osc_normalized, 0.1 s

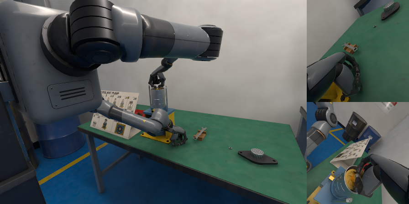R 578 12 304, 1 -1 -100, -9 100 -1, 0, tips 18 35 108, 25 61 109, 6 44 74, -13 40 66. L 523 -147 -1, 1 1 -100, -94 34 -1, 1, tips 17 -33 107, 25 -57 109, 6 -45 63, -14 -42 57. Base. Camera -94 -499 456, 74 61 -27, 62 -78 -8

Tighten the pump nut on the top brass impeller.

[0.000, 0.000, 0.000, 0.000, 0.000, 0.000, 1.00, -0.006, -0.006, 0.000, 0.000, 0.000, 0.000, 0.000, -0.004, -0.009, 0.000, 0.000, 0.000, 0.000, 0.000, 0.000, 0.000, 0.000, 0.000, 1.00, 0.000, 0.000, 0.000, 0.000, 0.000, 0.000, 0.000, 0.000, 0.000, 0.000, 0.000, 0.000, 0.000, 0.000, 0.000]
